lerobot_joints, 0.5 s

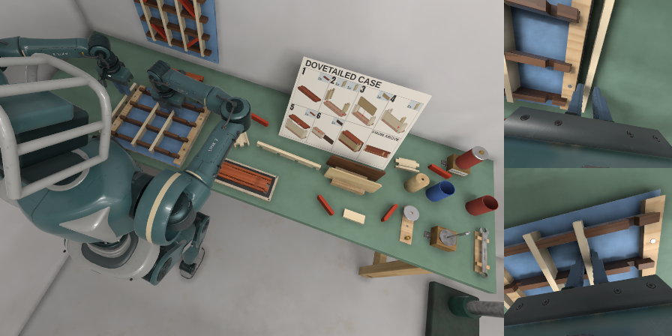R joints 91 10 -95 89 -89 85 79, 436 24 908, 1 0 -100, 1 -100 0, 15. L joints 103 53 -107 108 -85 81 54, 441 236 926, 0 0 -100, 0 100 0, 17. Torso joints 363. Base. Camera -62 -432 1783, 40 10 -91, 35 -94 6
{"right_j1.pos": 91.2, "right_j2.pos": 10.3, "right_j3.pos": -95.5, "right_j4.pos": 89.5, "right_j5.pos": -89.3, "right_j6.pos": 84.8, "right_j7.pos": 78.7, "right_grip.pos": 14, "left_j1.pos": 102.7, "left_j2.pos": 52.7, "left_j3.pos": -106.8, "left_j4.pos": 108.0, "left_j5.pos": -84.9, "left_j6.pos": 81.3, "left_j7.pos": 53.7, "left_grip.pos": 16, "t1.pos": 363.1, "forward.pos": 0.0, "left.pos": 0.0, "turn_left.pos": 0.0}

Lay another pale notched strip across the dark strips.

{"right_j1.pos": 94.2, "right_j2.pos": 11.6, "right_j3.pos": -93.1, "right_j4.pos": 90.7, "right_j5.pos": -86.5, "right_j6.pos": 87.7, "right_j7.pos": 76.5, "right_grip.pos": 20, "left_j1.pos": 99.4, "left_j2.pos": 52.3, "left_j3.pos": -108.0, "left_j4.pos": 107.7, "left_j5.pos": -87.8, "left_j6.pos": 78.2, "left_j7.pos": 54.7, "left_grip.pos": 0, "t1.pos": 363.1, "forward.pos": 0.0, "left.pos": 0.0, "turn_left.pos": 0.0}
